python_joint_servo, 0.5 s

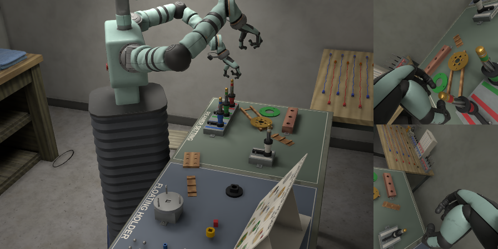R joints 83 90 -50 106 120 -100 70, 456 -334 1392, 0 0 -100, 100 0 0, 14, tips 14 21 91, 14 58 92, 5 36 62. L joints 85 53 -98 98 75 -39 54, 513 108 1082, -1 1 -100, -81 59 1, 16, tips 14 -19 91, 14 -59 92, 5 -36 63. Torso joints 425. Base. Camera -50 -1846 1952, 14 86 -49, 98 -18 -3
right.servo_j([1.450, 1.563, -0.864, 1.850, 2.090, -1.749, 1.220])
right.gripper.move(0.014)
right.move_thumb(0.014, 0.021, 0.091)
right.move_index(0.014, 0.058, 0.092)
right.move_middle(0.005, 0.036, 0.062)
left.servo_j([1.482, 0.919, -1.712, 1.714, 1.315, -0.679, 0.937])
left.gripper.move(0.016)
left.move_thumb(0.014, -0.019, 0.091)
left.move_index(0.014, -0.059, 0.092)
left.move_middle(0.005, -0.036, 0.063)
torso.move(0.425)
base.move(0.000, 0.000, 0.000)

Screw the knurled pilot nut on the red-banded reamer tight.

right.servo_j([1.435, 1.566, -0.865, 1.862, 2.076, -1.732, 1.219])
right.move_thumb(0.014, 0.020, 0.091)
left.servo_j([1.438, 0.820, -1.633, 1.783, 1.150, -1.225, 1.859])
torso.move(0.431)
